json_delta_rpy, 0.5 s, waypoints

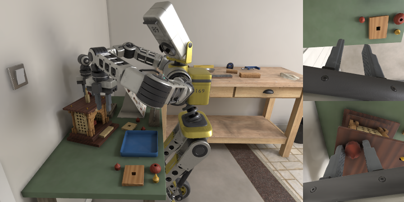R 564 -94 218, 0 0 -100, -99 -16 0, 34. L 371 290 306, 0 0 -100, -95 30 0, 34. Base. Camera 167 999 633, 1 -92 -39, -100 -1 0

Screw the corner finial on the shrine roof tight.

{"right": {"position": {"x": -0.1, "y": 0.2, "z": 0.2}, "rotation": {"roll": 0.4, "pitch": 0.1, "yaw": 43.4}, "grip": 0.19}, "left": {"position": {"x": -0.4, "y": 1.0, "z": 0.4}, "rotation": {"roll": 0.2, "pitch": 0.0, "yaw": 0.0}}, "base": {"forward": -0.4, "left": 0.1, "turn_left": 0.0}}
